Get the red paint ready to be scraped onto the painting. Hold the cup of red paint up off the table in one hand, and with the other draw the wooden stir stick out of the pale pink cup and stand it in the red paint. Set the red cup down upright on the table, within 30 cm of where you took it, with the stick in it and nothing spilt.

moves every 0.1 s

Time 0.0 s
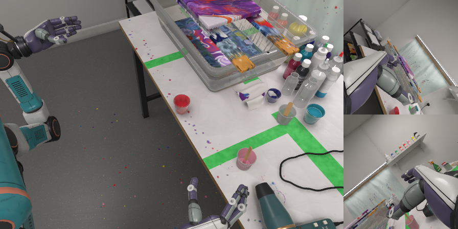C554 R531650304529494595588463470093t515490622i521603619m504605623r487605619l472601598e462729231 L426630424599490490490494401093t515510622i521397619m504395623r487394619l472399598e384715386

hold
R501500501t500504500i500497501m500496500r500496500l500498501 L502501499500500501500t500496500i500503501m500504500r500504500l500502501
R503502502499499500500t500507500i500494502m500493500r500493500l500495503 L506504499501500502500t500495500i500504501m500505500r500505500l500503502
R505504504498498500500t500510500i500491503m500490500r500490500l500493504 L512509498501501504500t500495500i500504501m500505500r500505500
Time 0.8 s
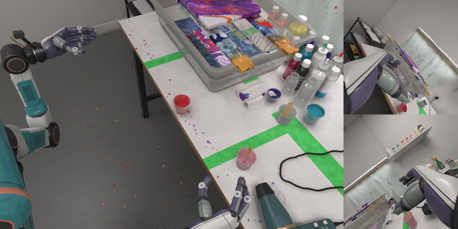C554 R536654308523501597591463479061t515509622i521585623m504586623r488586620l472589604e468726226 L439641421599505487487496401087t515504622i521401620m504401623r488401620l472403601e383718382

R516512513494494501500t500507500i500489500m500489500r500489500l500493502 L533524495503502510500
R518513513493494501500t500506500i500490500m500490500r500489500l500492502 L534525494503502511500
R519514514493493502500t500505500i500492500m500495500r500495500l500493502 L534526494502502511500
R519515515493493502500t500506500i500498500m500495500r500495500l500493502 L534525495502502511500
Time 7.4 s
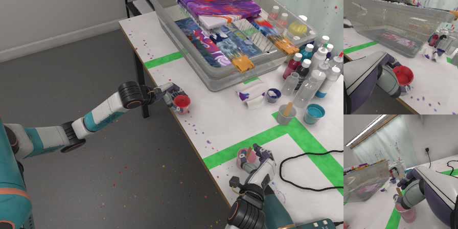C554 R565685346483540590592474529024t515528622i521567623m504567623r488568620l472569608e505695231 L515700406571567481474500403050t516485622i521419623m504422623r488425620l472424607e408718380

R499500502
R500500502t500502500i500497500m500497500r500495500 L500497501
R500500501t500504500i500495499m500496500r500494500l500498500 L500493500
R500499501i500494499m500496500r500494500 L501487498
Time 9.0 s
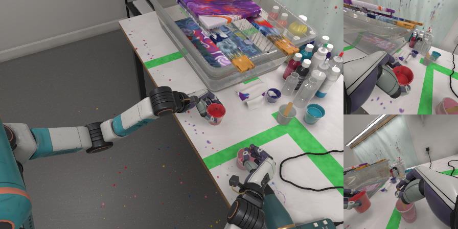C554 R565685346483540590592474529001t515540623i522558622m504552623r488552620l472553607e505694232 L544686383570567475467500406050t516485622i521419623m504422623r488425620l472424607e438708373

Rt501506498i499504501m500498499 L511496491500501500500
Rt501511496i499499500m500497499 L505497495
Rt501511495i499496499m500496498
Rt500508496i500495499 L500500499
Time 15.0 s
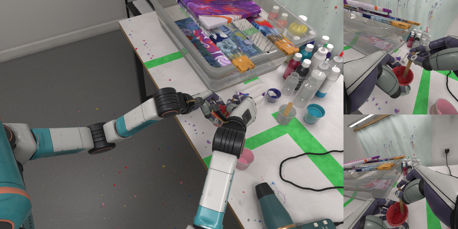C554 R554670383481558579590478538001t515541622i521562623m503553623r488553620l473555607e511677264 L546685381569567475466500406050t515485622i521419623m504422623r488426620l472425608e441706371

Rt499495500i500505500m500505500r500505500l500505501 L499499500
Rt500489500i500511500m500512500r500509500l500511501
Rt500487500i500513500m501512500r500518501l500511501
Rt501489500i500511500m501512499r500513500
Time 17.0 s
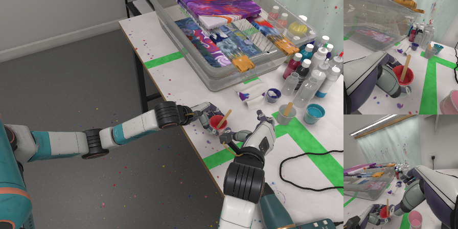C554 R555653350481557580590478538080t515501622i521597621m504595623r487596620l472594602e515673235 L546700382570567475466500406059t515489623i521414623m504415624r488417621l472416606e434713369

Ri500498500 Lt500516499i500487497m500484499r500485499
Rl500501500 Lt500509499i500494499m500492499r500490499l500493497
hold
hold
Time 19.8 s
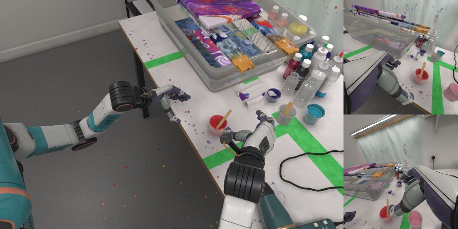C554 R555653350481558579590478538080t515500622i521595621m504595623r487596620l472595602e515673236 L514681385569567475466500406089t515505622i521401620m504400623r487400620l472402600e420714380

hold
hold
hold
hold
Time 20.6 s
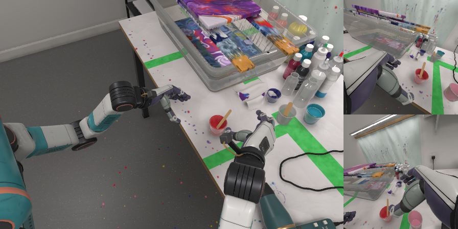C554 R555653350481558579590478538080t515500622i521595621m504595623r487596620l472595602e515673236 L514681385569567475466500406089t515505622i521401620m504400623r487400620l472402600e420714380

done
